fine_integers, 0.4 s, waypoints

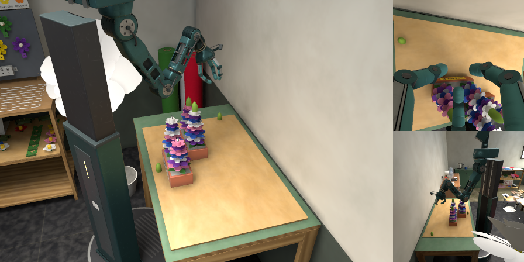R 504 -107 1083, 10 -45 -89, -84 -52 16, 39, tips 0 -28 153, 24 14 152, -24 14 152. Base. Camera -620 -1025 1731, 61 57 -55, 67 -74 -1
50381,-10734,108289,24215,-12931,4431,3898,0,-2805,15289,2398,1385,15247,-2393,1382,15233,0,0,0

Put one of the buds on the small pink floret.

50359,-10766,101377,24214,-12929,4427,3909,0,-2828,15296,2462,1348,15258,-2366,1350,15273,-22,0,0
